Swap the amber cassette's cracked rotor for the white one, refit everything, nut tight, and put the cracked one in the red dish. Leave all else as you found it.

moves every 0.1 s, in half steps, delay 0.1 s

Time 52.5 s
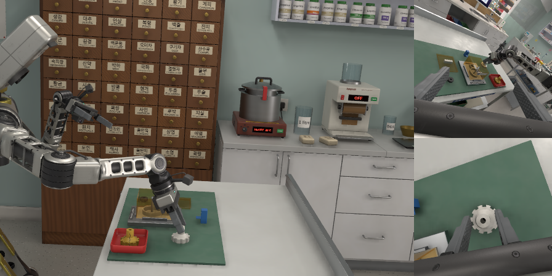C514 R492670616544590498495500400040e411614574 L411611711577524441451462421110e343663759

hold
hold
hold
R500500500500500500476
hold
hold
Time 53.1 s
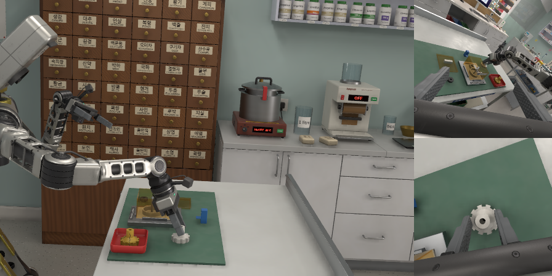C514 R492670616544590498495500400026e411614574 L411611711577524441451462421110e343663759

hold
R500482500500498500500
R500448500500494500500
R498418504500490500500
R494404508500486500500
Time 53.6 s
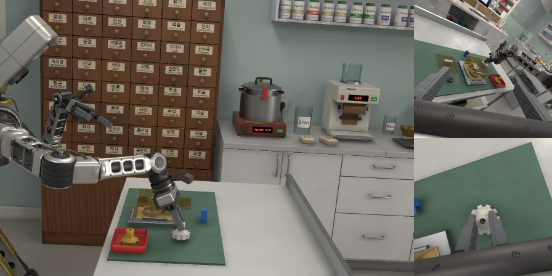C514 R492663616544590499498500400021e410611573 L411611711577524441451462421110e343663759

R484410525500484500500
R467432550500484502500
R452458573500484502500
R445482583500486500500
R441498585500486500500
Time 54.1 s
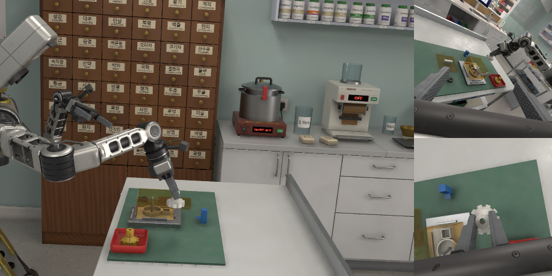C514 R484644629543590506513500401021e412608574 L411611711577524441451462421110e343663759

R441502587500486500500e515496517
R443502585500488500500
R445504581500488500500
R458514560502490502500
R478526529502494502500
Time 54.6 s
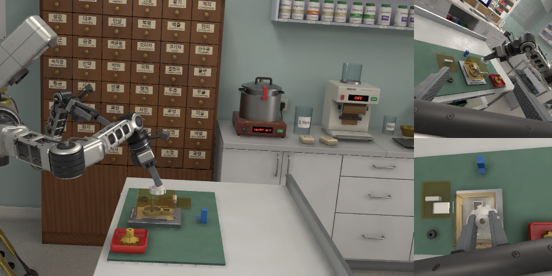C514 R468645652543590511525500403021e417608581 L411611711577524441451462421110e343663759

R494526508500496500500
R500514502
hold
hold
hold
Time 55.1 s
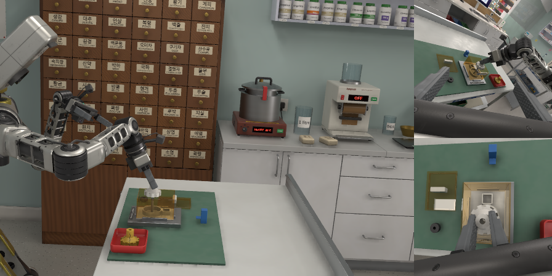C514 R467649654542590512527500404021e417610581 L411611711577524441451462421110e343663759

R500502498
R500506498
R500510500
R500510500
R498510500
R498510500
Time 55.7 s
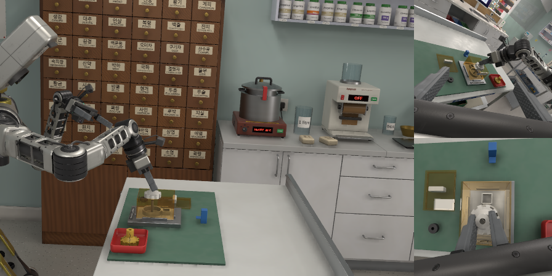C514 R467651654542590512527500404021e417610581 L411611711577524441451462421110e343663759

R500510500
R500510500
R500510500
R500512500
R500512500
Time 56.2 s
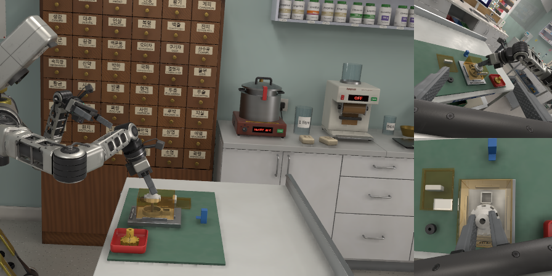C514 R467654654543590512527500404021e416611580 L411611711577524441451462421110e343663759

R500500500
hold
hold
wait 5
R502500500
hold
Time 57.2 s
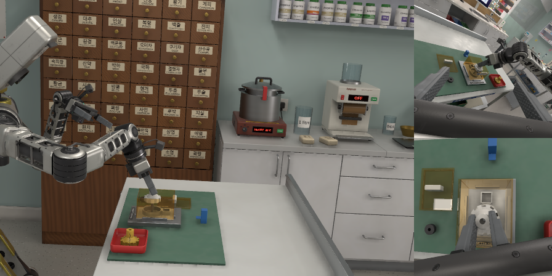C514 R467654654542590512527500404021e416611581 L411611711577524441451462421110e343663759

R500500502
R498500502
R498500502
R496500502
R496500500
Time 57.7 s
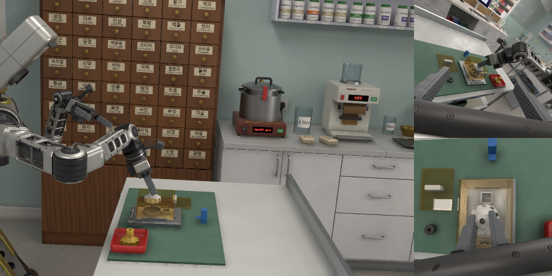C514 R467654654543590511527499404021e416611581 L411611711577524441451462421110e343663759

hold
R498500498
hold
R500500498
hold
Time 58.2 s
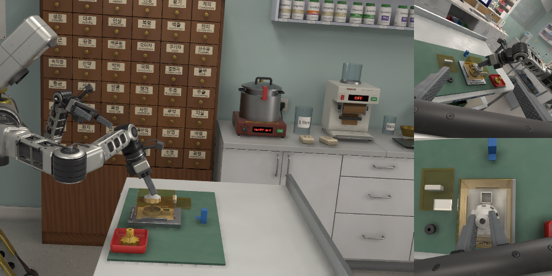C514 R467654654543590512527500404021e416611580 L411611711577524441451462421110e343663759

R502500500
hold
R498500502
R498504502
R498508500
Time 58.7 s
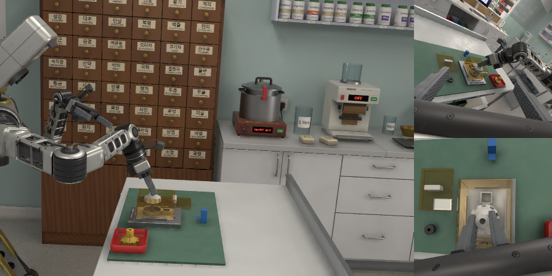C514 R467654654542590512527500404021e416612580 L411611711577524441451462421110e343663759

R500512500
R500512500
R500510500
R500510500
R500510500
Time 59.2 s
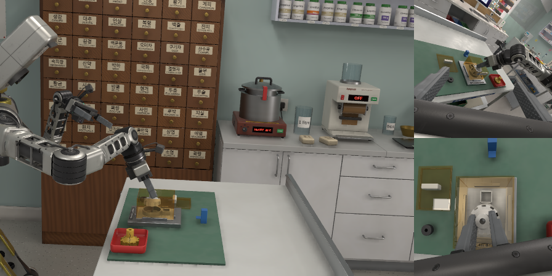C514 R467657654542590512527500404021e416613580 L411611711577524441451462421110e343663759

R498510500
R500510500
R500512500
R500510502
R500510500
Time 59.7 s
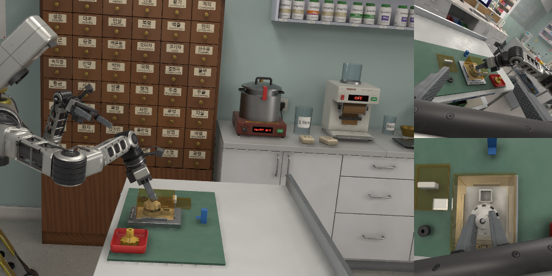C514 R467660654542590512527500404021e416614580 L411611711577524441451462421110e343663759

R498512500
R498512500
R500510500
R500510500
R500510500
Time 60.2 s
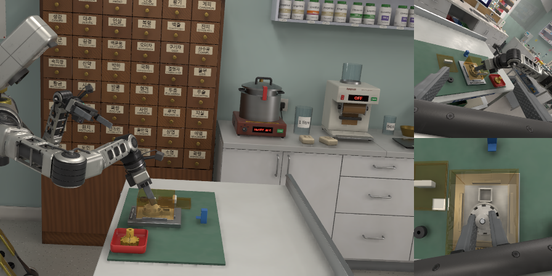C514 R467663654542590512527500404021e416615580 L411611711577524441451462421110e343663759

R500510500
R500508502
hold
hold
R498502500500500500519
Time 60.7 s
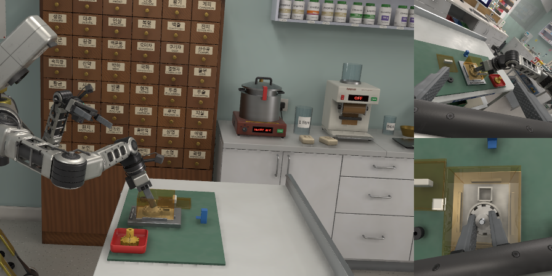C514 R467665654542590512527500404021e416615580 L411611711577524441451462421110e343663759

hold
hold
hold
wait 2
R500468500500496502500
R500436502498490504500
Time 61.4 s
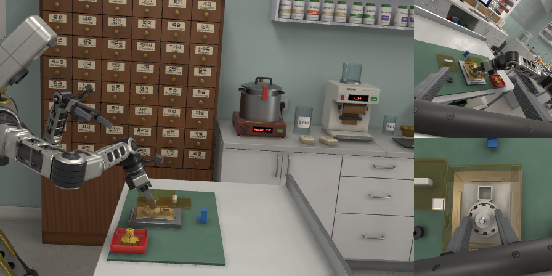C514 R466663654542590512528500404040e416615580 L411611711577524441451462421110e343663759

R495424510494482508500
R491430523489474513500
R488452541487470515500
R483474557489470513503
R480492571489470513500e532484564
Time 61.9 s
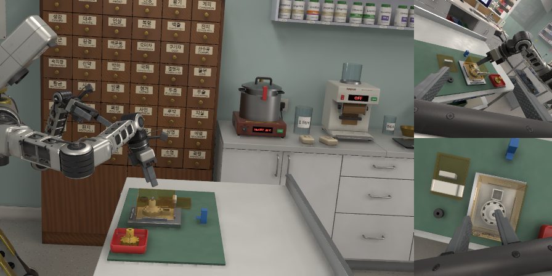C514 R463647662529595513550496414043e422609589 L411611711577524441451462421110e343663759

R477498581489470513500e533486580
R477500585489472513500
R477504583489472513500
R480514573489470513500
R482524561489470513500
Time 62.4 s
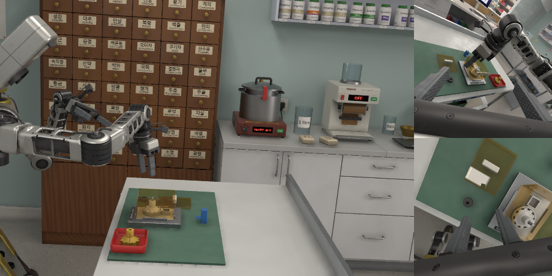C514 R457648684513599508573496432043e429607612 L411611711577524441451462421110e343663759

R486546541489470513500
R491564523489470511500
R495570510491476510500
R498562502494482508500
R498536500498490506500
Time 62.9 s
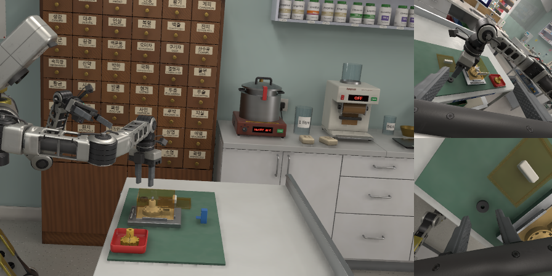C514 R455664691501600500588499452043e429613623 L411611711577524441451462421110e343663759

hold
hold
hold
R502528500500500498500
R502554500
R500554500
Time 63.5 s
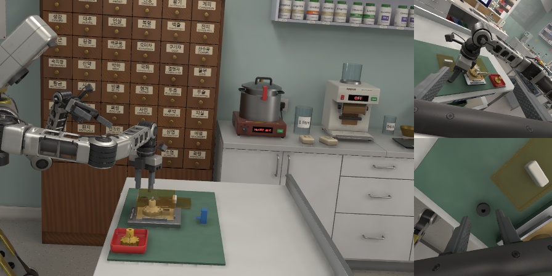C514 R455670691500600500589500453043e429616623 L411611711577524441451462421110e343663759

R500536500
R500520500
R500506500
hold
hold
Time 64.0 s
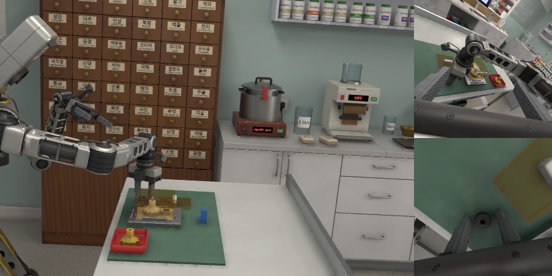C514 R455677691500600500588500453043e428619623 L411611711577524441451462421110e343663759

R500498500500500500478
hold
hold
hold
R500496500500498500500
R500472500500488500500
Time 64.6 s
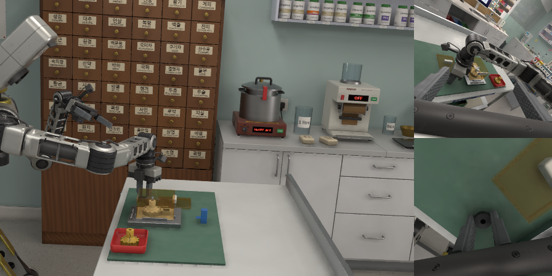C514 R455676690500600500589500454025e428618623 L411611711577524441451462421110e343663759

R500444500500478500500
R500428500500470500500
R500428498500466500500
R503436490500466500500
R505444480500466502500
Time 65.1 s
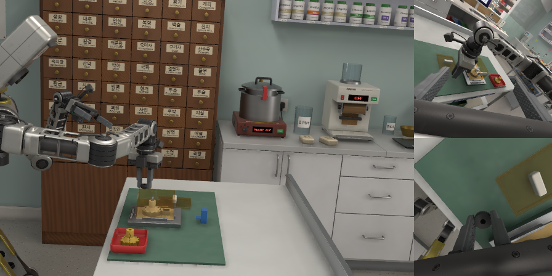C514 R455660690501600500597500477025e429610622 L411611711577524441451462421110e343663759

R510458469500466502500
R513470457500466500500
R515482445500466500500
R520492437500464500500
R522498431498464500500
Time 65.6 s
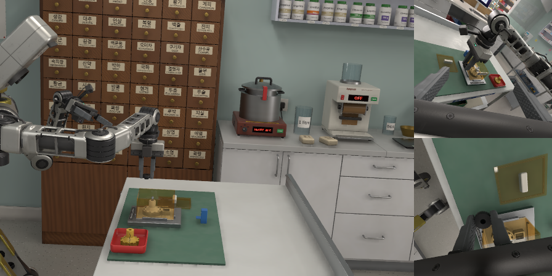C514 R458651679500600501599500510025e429607612 L411611711577524441451462421110e343663759

R520500429498466500500
R520500429500466500500
R518502433500466500500
R518502441500468500500
R515506449500472500500
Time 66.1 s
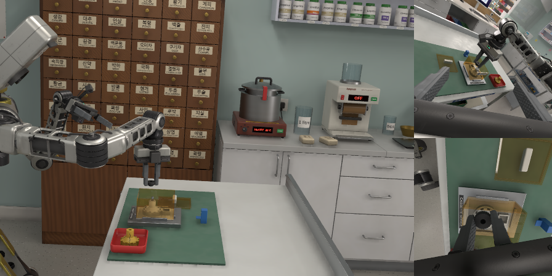C514 R464651660500600500591500542025e425607598 L411611711577524441451462421110e343663759

R510518467498480500500
R505526484498490500500
R502518494500496500500
hold
hold
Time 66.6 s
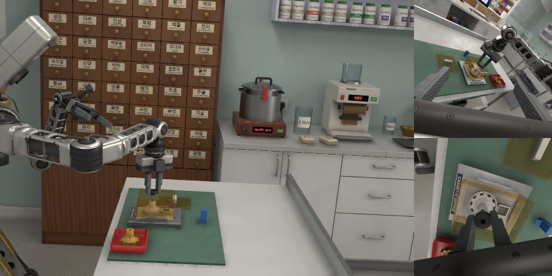C514 R466655653500600500585500553025e424608595 L411611711577524441451462421110e343663759

R500500502
hold
hold
R500502500
R500506500
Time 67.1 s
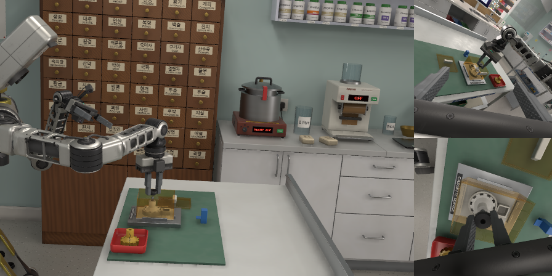C514 R466655653500600500585500553025e424608595 L411611711577524441451462421110e343663759

R500510498
R500512498
R500510500
R500510500
R500510500
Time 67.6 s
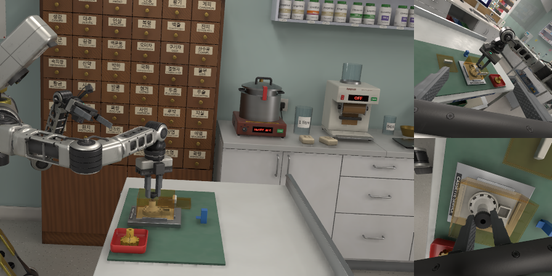C514 R466658653500600500585500553025e424609595 L411611711577524441451462421110e343663759

R500510500
R500508500
hold
hold
R500502500500546500490
R500502500500592500500
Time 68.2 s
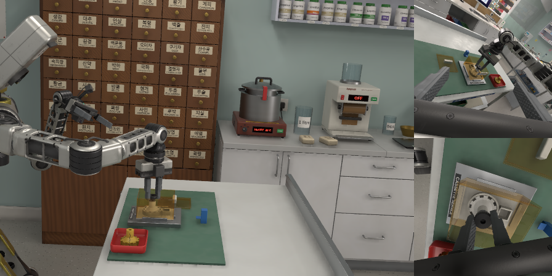C514 R466659653500600500587500549025e424610594 L411611711577524441451462421110e343663759

R500502500500608500500
R500502500500610500500
R500502500500610500500
R500502500500610500500e500500500
R498502500500610500500
